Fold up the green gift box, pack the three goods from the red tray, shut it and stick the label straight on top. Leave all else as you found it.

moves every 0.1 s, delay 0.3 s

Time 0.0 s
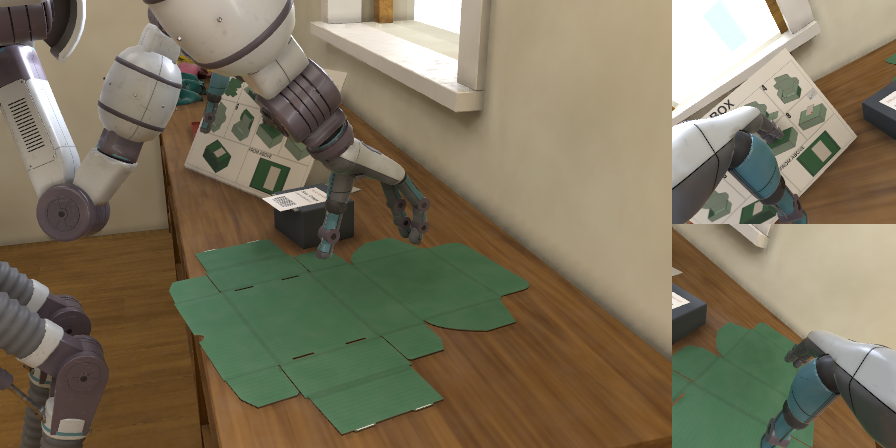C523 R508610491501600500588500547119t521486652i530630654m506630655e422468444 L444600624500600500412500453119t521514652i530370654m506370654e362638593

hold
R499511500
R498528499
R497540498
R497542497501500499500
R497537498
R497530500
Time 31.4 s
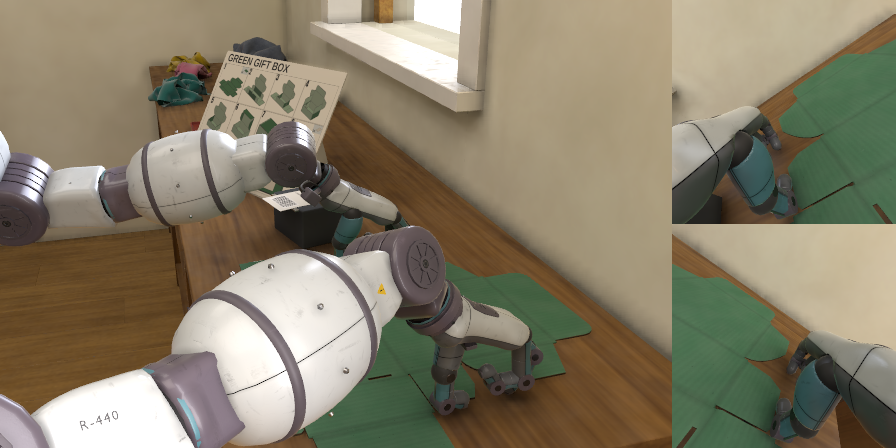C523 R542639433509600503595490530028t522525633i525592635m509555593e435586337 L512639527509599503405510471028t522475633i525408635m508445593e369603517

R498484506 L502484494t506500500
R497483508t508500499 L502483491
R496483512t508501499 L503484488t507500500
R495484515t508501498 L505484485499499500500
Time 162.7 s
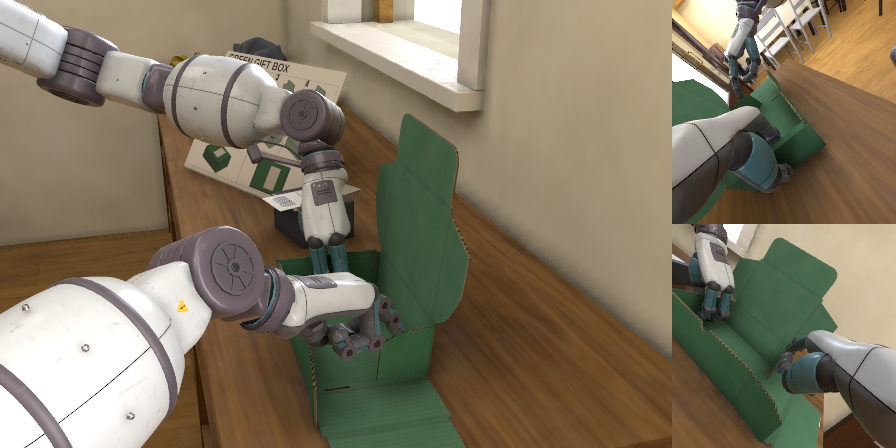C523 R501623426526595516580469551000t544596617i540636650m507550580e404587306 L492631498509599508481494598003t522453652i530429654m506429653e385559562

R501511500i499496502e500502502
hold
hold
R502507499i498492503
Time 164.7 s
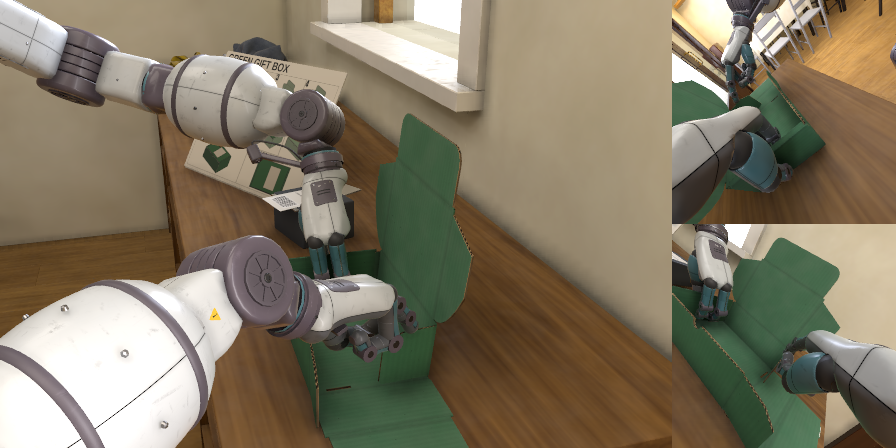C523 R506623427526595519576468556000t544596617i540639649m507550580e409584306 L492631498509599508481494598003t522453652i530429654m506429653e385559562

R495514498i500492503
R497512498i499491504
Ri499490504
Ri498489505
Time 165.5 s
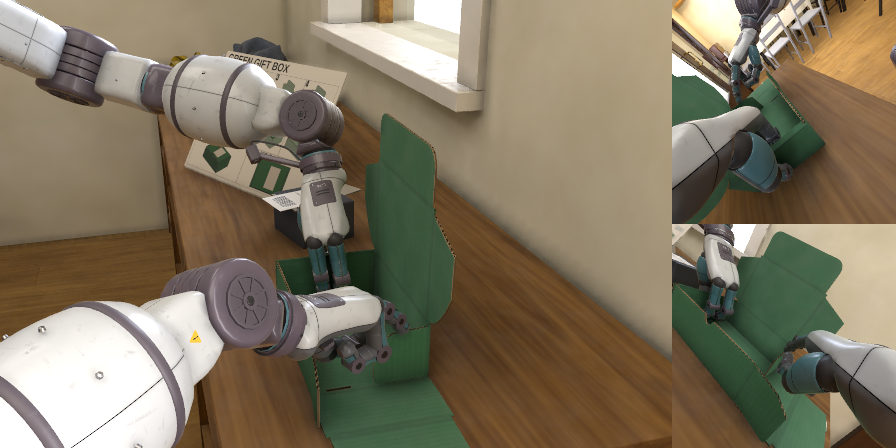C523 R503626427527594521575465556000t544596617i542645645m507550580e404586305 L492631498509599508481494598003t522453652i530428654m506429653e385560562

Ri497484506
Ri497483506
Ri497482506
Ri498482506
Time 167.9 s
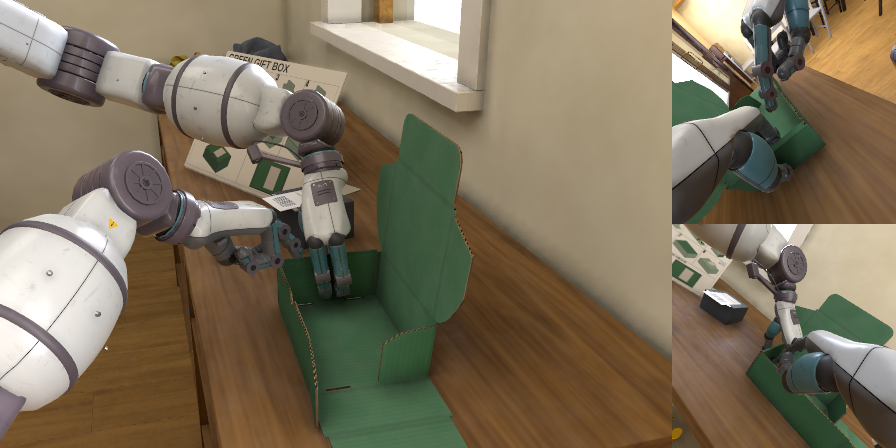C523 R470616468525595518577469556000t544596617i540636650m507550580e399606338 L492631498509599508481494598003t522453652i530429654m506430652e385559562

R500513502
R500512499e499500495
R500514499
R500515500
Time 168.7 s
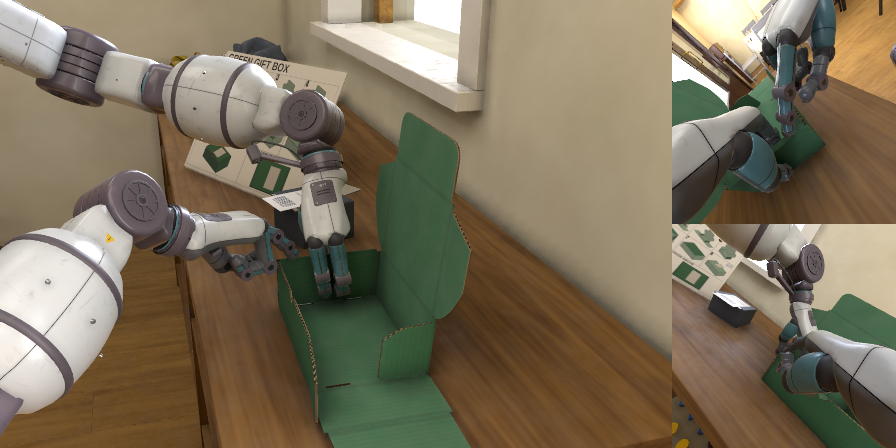C523 R467624477527594521576466556000t544596617i541642647m507550580e395610345 L492631498510599508481494598003t522453652i530429653m506430652e385560562

Ri499487505
Ri499484507
Ri499482507
Ri499481507
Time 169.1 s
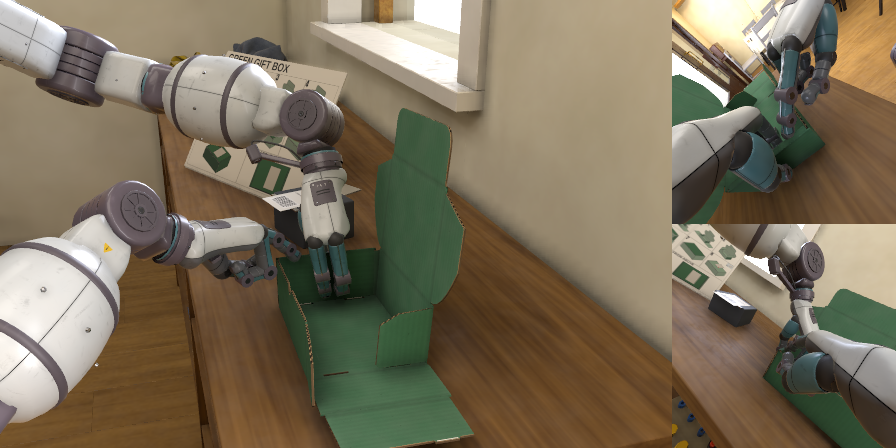C523 R467625477528593522575464555000t544596617i541646645m507550580e394610345 L492631498510599508481494598003t521454653i529429653m506430652e385560563

Ri499481507
R501507500i499480507 L500500499499501500500
R501500501i499479507 L500500500496501500500
R500493502i500481507 L500499501493500499500
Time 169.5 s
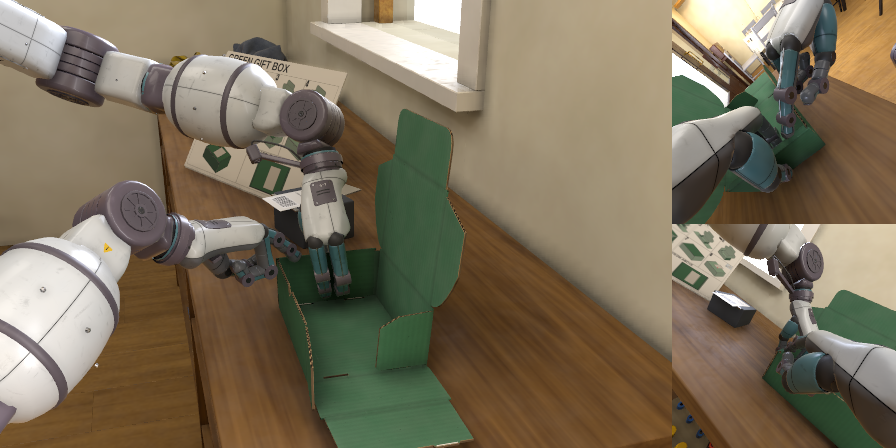C523 R467625477528593522575464555000t544596617i540644646m507550580e393610345 L492631498510599508481494598003t521454653i529429653m506430652e385560563

R498489502i500481506 L500498502492500498500e491503503
R497488503i501484505 L500498502493500498500
R498491503
R499496501i500495501
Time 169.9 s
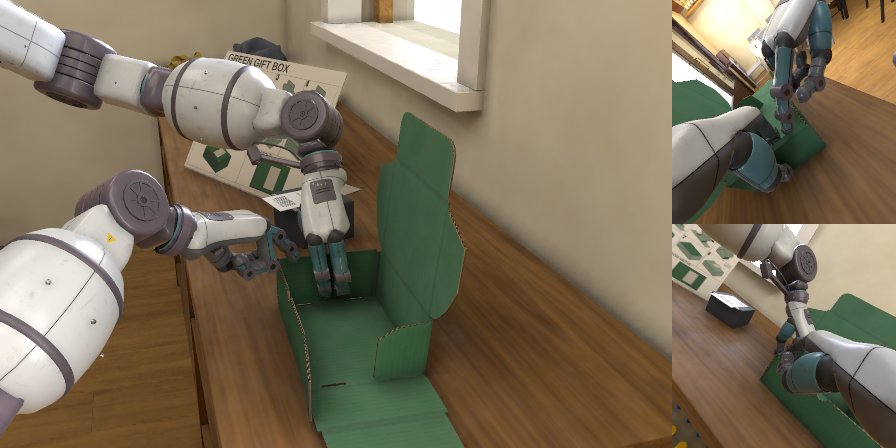C523 R468622477527594521576466555000t544596617i539634650m507550580e395610346 L492631498510599502481501598003t522453652i530429653m506430653e384561563

R500499500i500500499
Ri500502499
Ri500503499
Ri500503499
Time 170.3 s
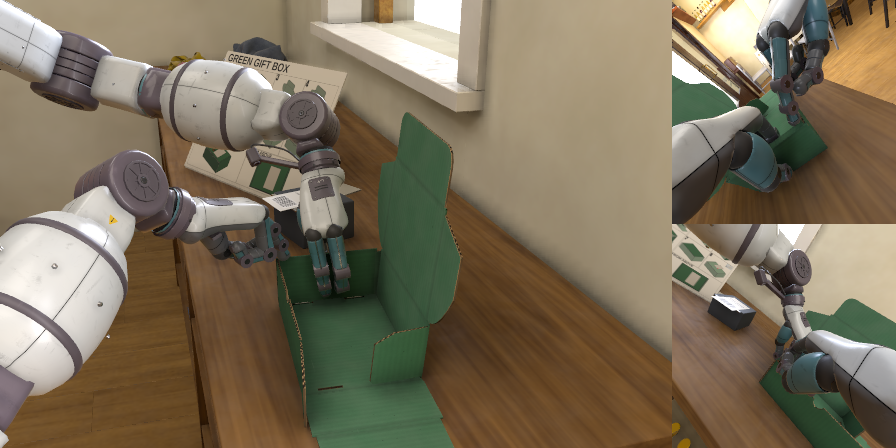C523 R467619478525595518577469556000t544596617i540621654m507550580e397610348 L492631498512599497481505598003t521453652i530429653m506429653e382561563

R501499504500501500500i500504499
R504497510500504500500i500502500
R505500512500505500500i500509498
R504506508i501509498
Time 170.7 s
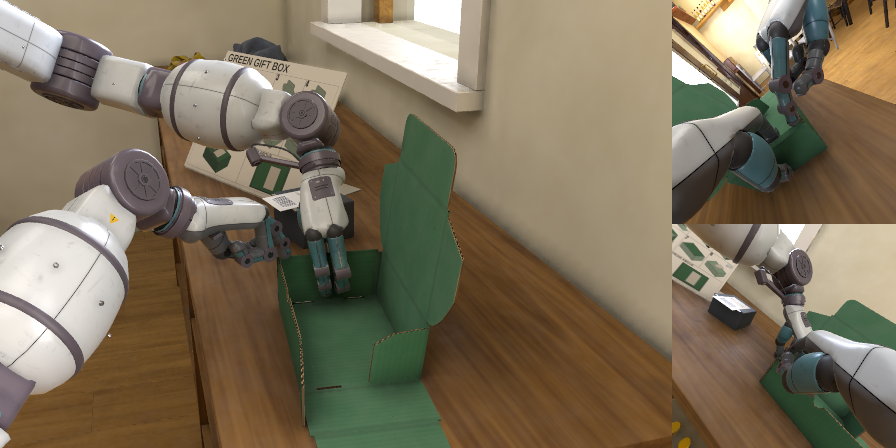C523 R467619478525595518577469556000t544596617i539624653m507550580e398610349 L492631498512599497481505598003t521453652i530429653m506429653e382561563

R502510502i501508498
R501510499i500503499e500499497
R500509499e500499497
R500509500i500501499e498500498
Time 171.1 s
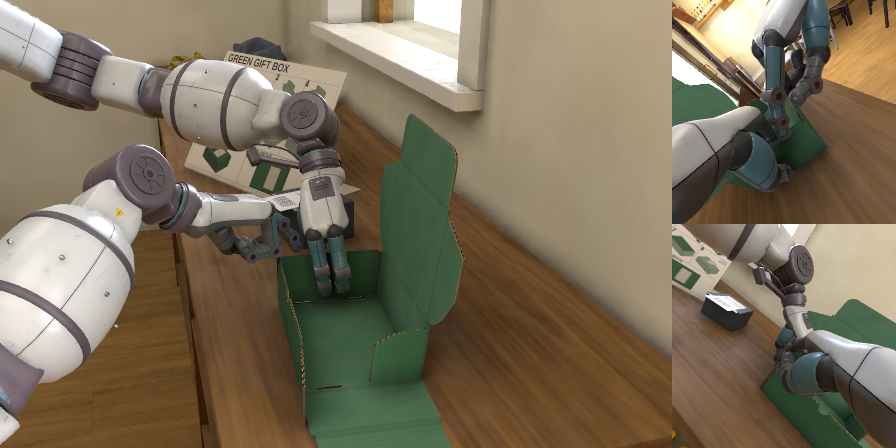C523 R469620482526595517579469552000t544596617i540634651m507550580e397611355 L492631498512599497481505598003t521453652i530429653m506429653e382561563

R500511500i500499500e496501499
R500510500e497501499
R500507499i498497501e498500500
Ri498497501e499500500
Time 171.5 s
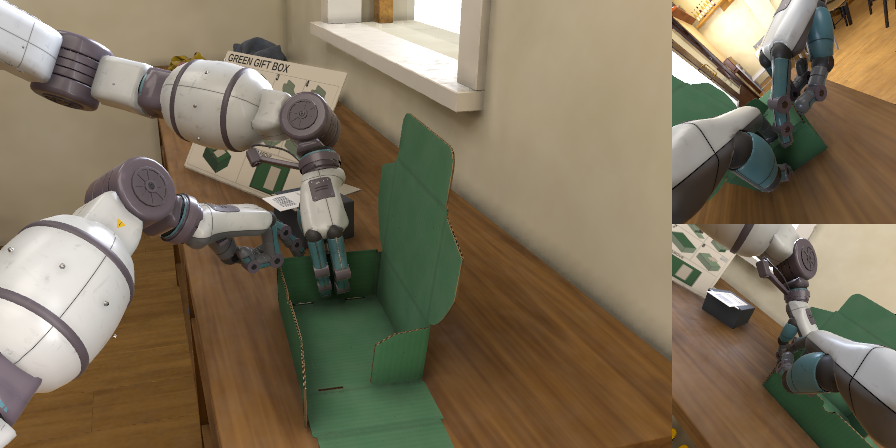C523 R469623482526595517579469553000t544596617i541638649m507550580e396611354 L492631498512599497481505598003t521453652i530429654m506429653e382561563

Ri497496502
hold
hold
Ri497495502 Lt502478491i500514495m501508496
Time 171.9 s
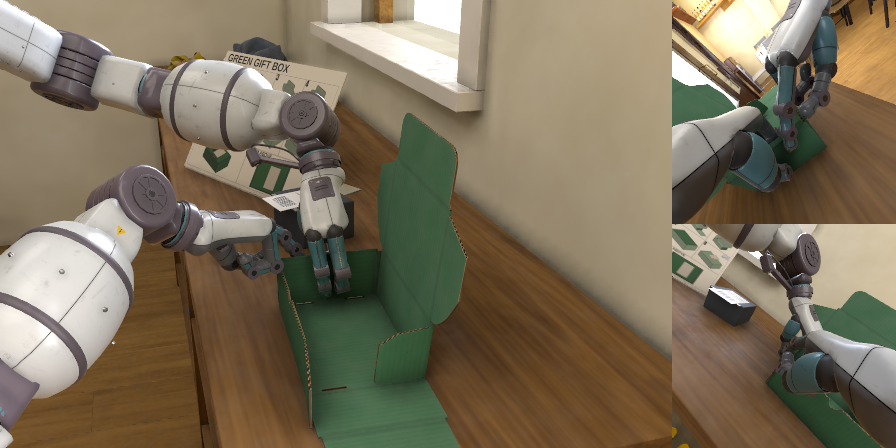C523 R469625482526595517579469553000t544596617i542638648m507550580e395611353 L492631498512599497481505598003t521452652i530429654m506429653e382561563

Lt501484494i500510496m501506497
R501502499 Lt501488496i499508497m500505498
Lt500491497i499507498m500504498
Ri498496501 Lt499493497i500506498m500503498
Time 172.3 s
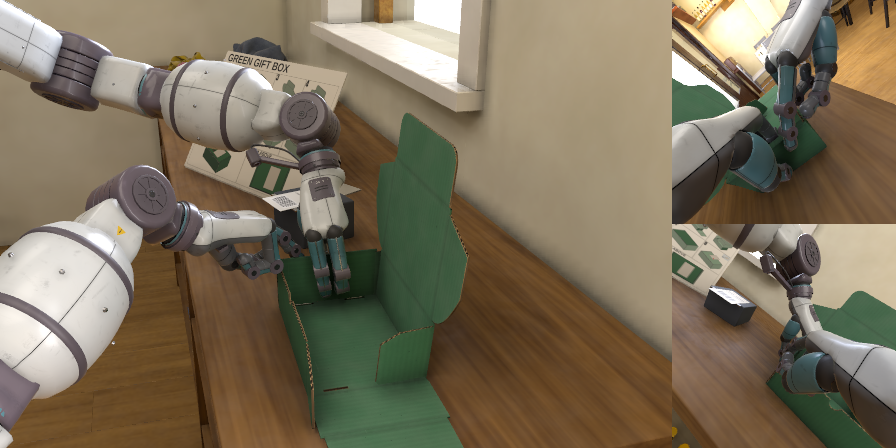C523 R469625482526595517579469553000t544596617i541637649m507550580e396611353 L492631498512599497481505598003t522452652i530428654m507429653e382561563

R500500499 Lt499494498i500505498m500502499
Ri499498501 Lt499496498
Lt499496499i500505499m500501500
Ri499499501 Lt499497499
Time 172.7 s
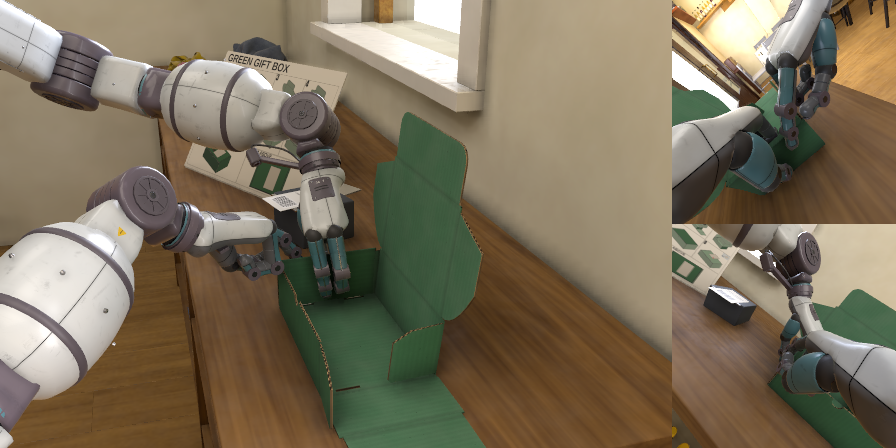C523 R469626482526595517579469553000t544596617i539634650m507550580e395611353 L492631498512599497481505598004t522453652i529427654m506428653e382561563

hold
hold
Lt499497499
Ri499499500 Li500505498
hold
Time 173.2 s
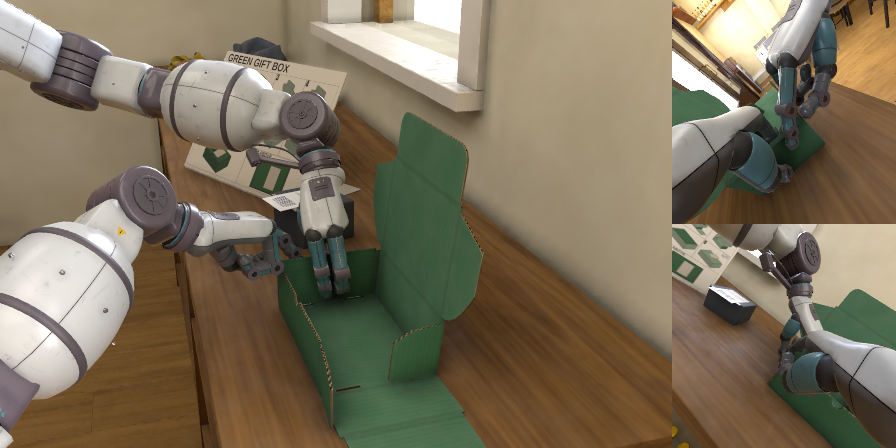C523 R469626482526595517579469553000t544596617i540635650m507550580e395611353 L492631498512599497481505598006t522453652i530426655m506428653e382561563

hold
Ri500499500
R500499500
R499489498500501500500
R498478495500502500500
R500482491i499500500
R501494489i499501500
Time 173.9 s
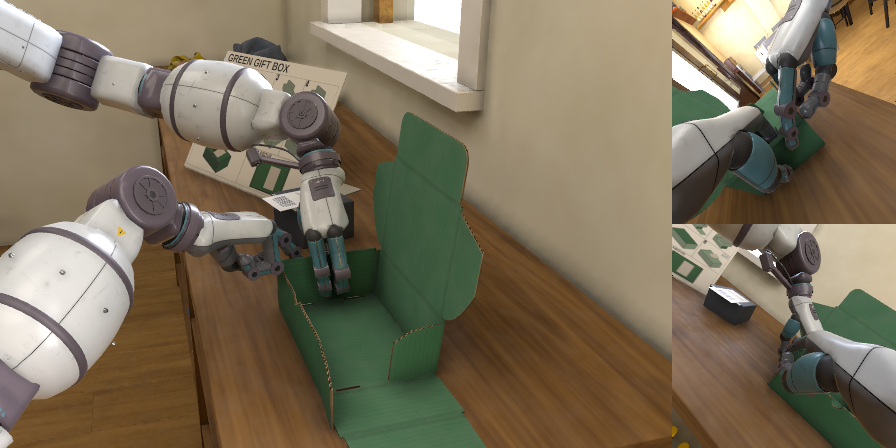C523 R469626482526595517579469553000t544596617i540635650m507550580e395612353 L492631498512599497481505598005t522453652i530427654m506428653e382561563

R501501492i500501500
hold
R500501499
hold
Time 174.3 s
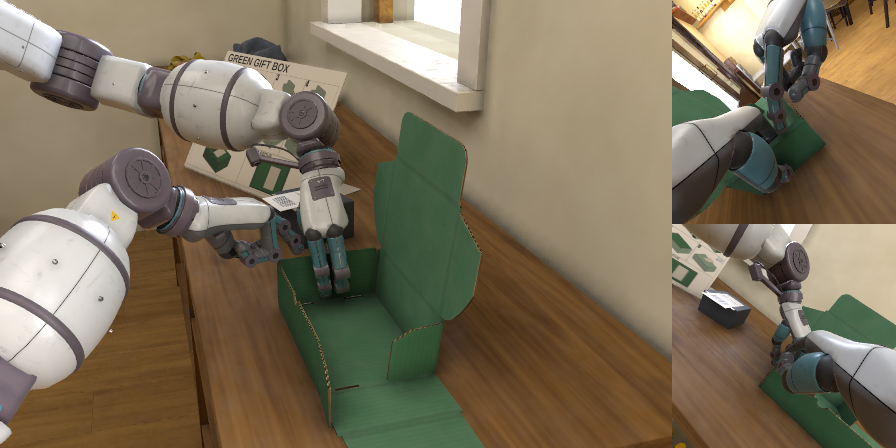C523 R469620479526595516580469551000t544596617i540635650m507550580e396611352 L492631498512599497481505598006t522454652i530427654m506428653e382561563

hold
R500501501
R500503502
R500505501
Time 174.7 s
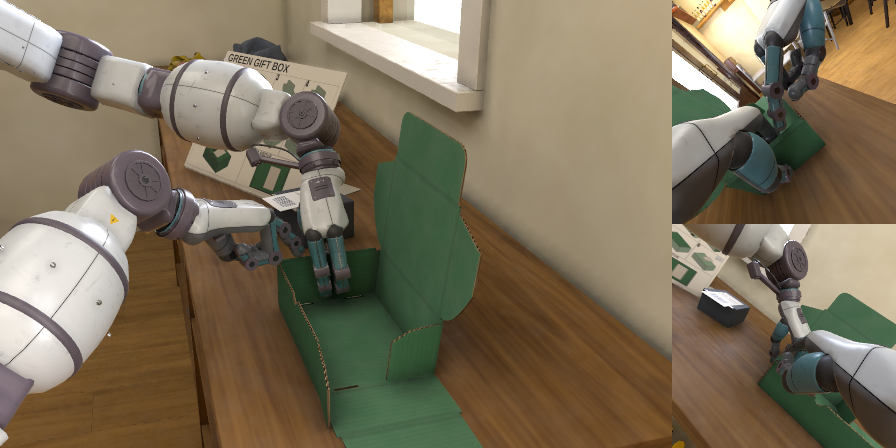C523 R469620478526595516580469551000t544596617i540636650m507550580e396611351 L492631498512599497481505598006t522454652i530427654m506428653e382561563

R500506500
R500506500e501499497
R500507500
R500508500
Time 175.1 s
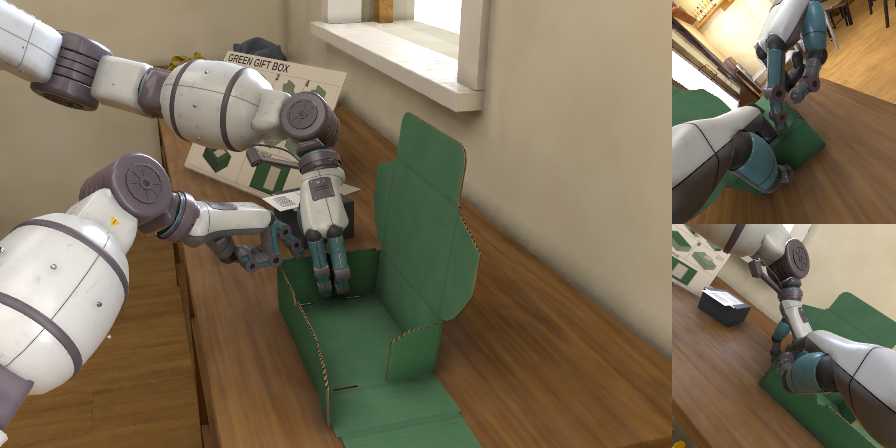C523 R469621478526595517580469551000t544596617i540636650m507550580e395611352 L492631498512599497481505598006t522454652i530427654m506428653e382561563

R499509500
R500509500i501496501
Ri501495502
hold
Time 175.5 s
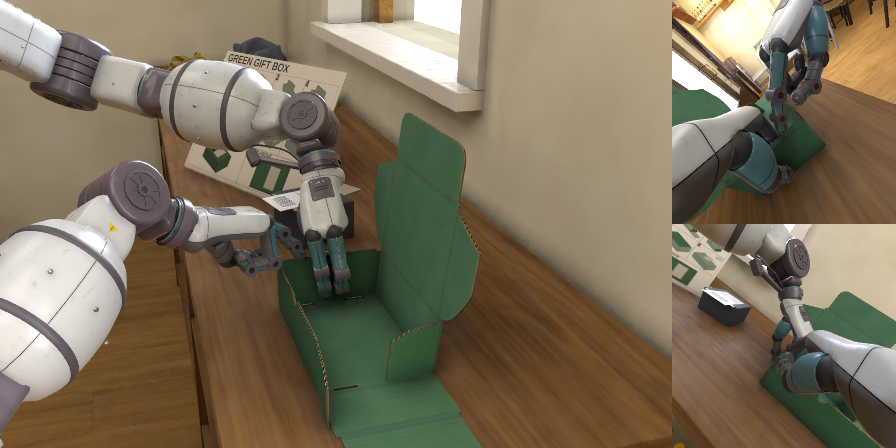C523 R469622478527595518580467551000t544596617i540639648m507550580e395611350 L492631498512599497481505598006t521455653i530428654m506428653e382561563

hold
R501507501i500493503 Lt502495499i500503499m500499500
R501509500i500492503
R500511500i500491504
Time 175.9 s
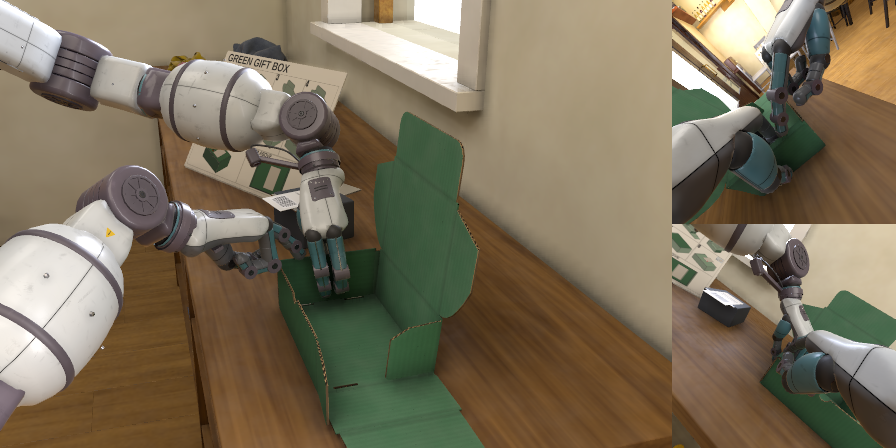C523 R469623478528594519579466551000t544596617i541641648m507550580e394611350 L492631498512599497481505598006t521455653i530428654m506429653e382561563

R500512500
R500512501i500489504
R500512500i499487505
hold
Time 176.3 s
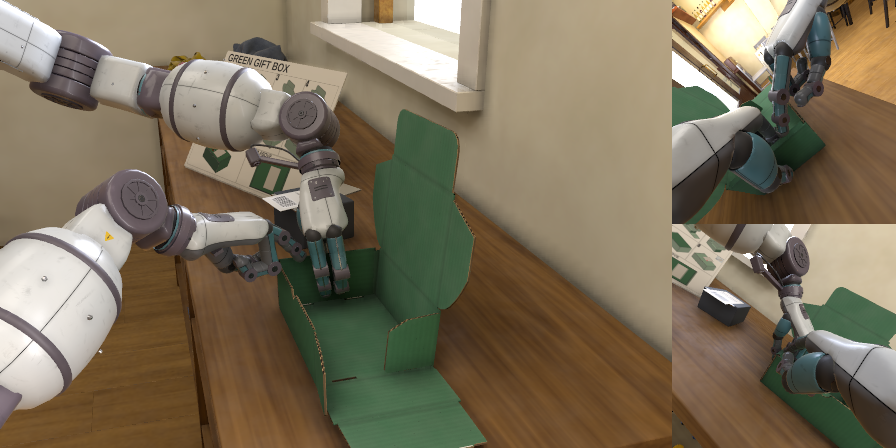C523 R469624478528594519579466550000t544596617i541642647m507550580e393611349 L492631498512599497481505598007t522455653i530428654m506428653e382561563

Ri499485506
R500510500i499484506
Ri499483506
Ri498482507
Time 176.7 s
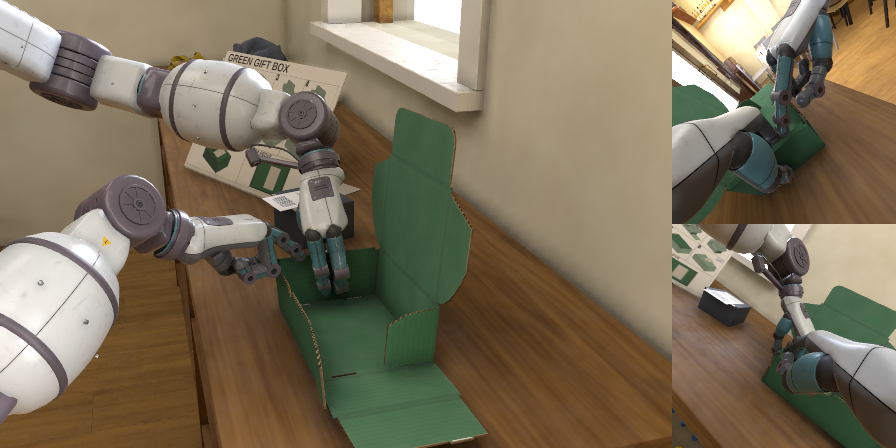C523 R468625478529593520579464550000t544596617i541643647m507550580e392611349 L492631498512599497481505598007t522456653i530428654m506428653e382561563

Ri498481507
Ri498480507
R501510499i499477507
R501511499i499476507
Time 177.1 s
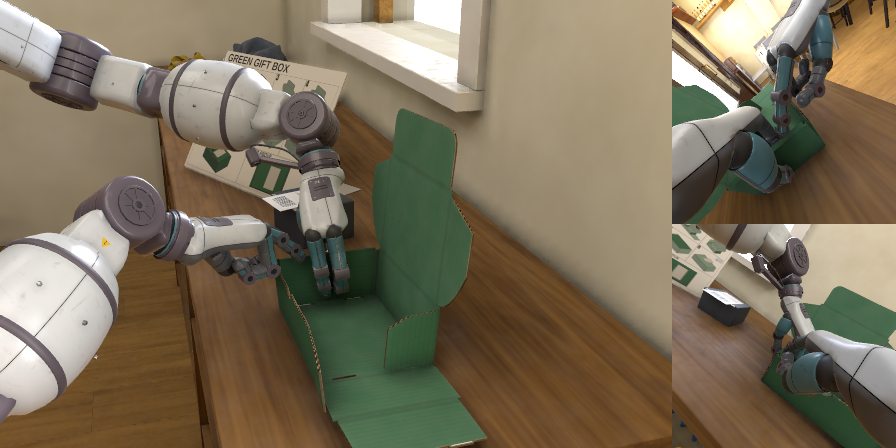C523 R468625478530593520579464550000t544596617i541643647m507550580e392612348 L492631498512599497481505598007t522455653i530428654m506428653e382561563

R500512498
R499514498i499476507
R499515498i499475507
R499515499i499474508
